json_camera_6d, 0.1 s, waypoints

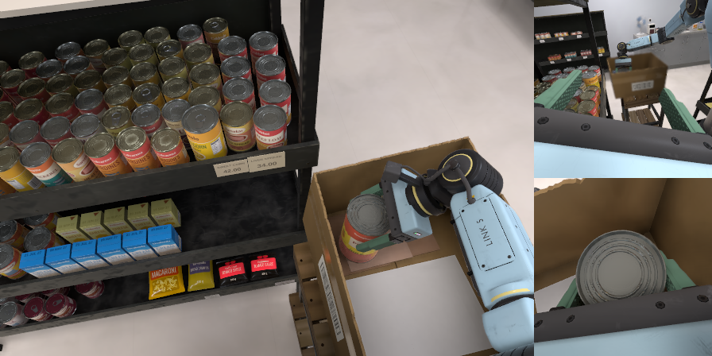R 177 86 694, -62 41 67, -1 -85 52, 83. L -417 -17 461, 100 -2 2, 3 97 -23, 110. Camera 1675, -6 -52 -85
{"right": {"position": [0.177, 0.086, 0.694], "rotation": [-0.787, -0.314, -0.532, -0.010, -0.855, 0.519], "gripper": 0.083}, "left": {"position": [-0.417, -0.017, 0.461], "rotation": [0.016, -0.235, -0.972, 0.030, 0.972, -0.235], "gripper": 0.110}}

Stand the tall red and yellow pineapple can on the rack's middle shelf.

{"right": {"position": [0.177, 0.086, 0.694], "rotation": [-0.787, -0.316, -0.529, -0.004, -0.856, 0.517], "gripper": 0.073}, "left": {"position": [-0.417, -0.017, 0.461], "rotation": [0.016, -0.235, -0.972, 0.029, 0.972, -0.234], "gripper": 0.110}}
